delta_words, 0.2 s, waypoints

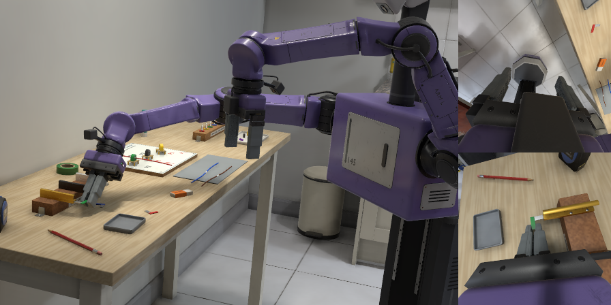R -292 521 1506, -22 74 -64, -95 0 32, 7. L 56 343 1425, 0 100 0, -45 0 89, 94. Camera 1353, 2 24 97, 100 -8 0

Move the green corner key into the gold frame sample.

R left 2 tipaway 0 close 7 L right 0
